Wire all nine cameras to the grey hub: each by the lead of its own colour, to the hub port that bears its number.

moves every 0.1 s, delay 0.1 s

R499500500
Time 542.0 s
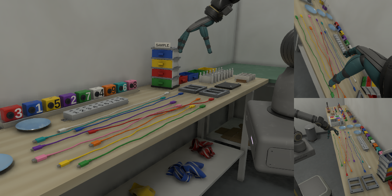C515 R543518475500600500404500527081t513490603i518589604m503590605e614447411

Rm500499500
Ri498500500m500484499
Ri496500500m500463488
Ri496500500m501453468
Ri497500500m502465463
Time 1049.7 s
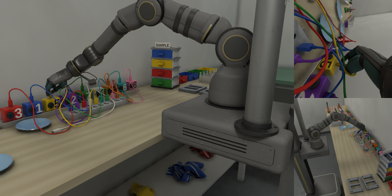C515 R411560488449578535431487429000t505534602i514551606m506538553e507486454

hold
R502507506500501499500t510525487i506468482
R502508506499502500500t511527486i507466481
R502508507498502501500
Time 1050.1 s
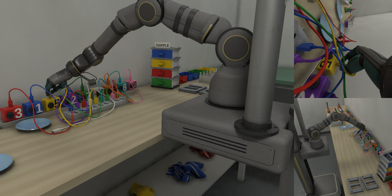C515 R411560489449578535431487429000t505534602i513551606m506538553e507486454

R502508508497503501500
hold
hold
R504508504
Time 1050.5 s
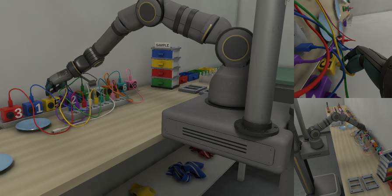C515 R411560489448578534430484431000t505535602i513552606m506538553e507486454

R506508502
R507508502
R505508504
R502508507
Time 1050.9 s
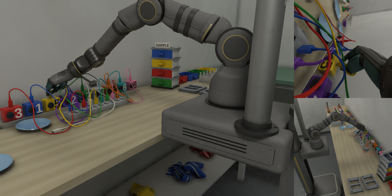C515 R412560488448578534430483431000t504536601i513552606m506538553e507485454

R499508509
hold
hold
R504508505
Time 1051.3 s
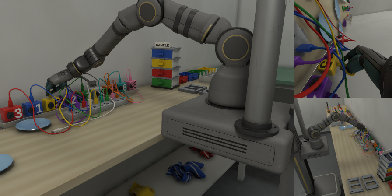C515 R411560489448578534430483431000t504536601i513552606m506538553e507486455

R506508503
hold
hold
R502508506
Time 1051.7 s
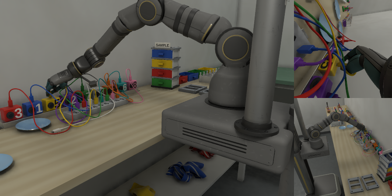C515 R412560488448578534430483431000t504536601i513553606m506538553e507485454

R501508508
hold
R502508507
hold
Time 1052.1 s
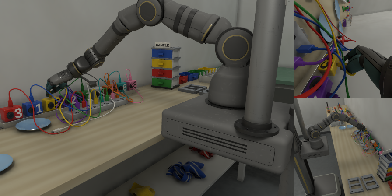C515 R411560488448578534430483431000t504536601i513553606m506538553e507486454

hold
R503508507500501499500
R503508508499501500500
R503508509498501500500
R503508510498500500500
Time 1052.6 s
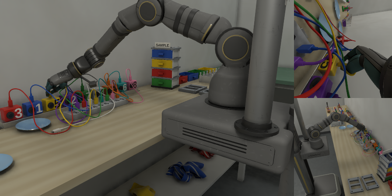C515 R411560489447578534430482431000t504537601i513553606m506538553e507486455

hold
hold
R505509506500501499500
R507509504t511523488
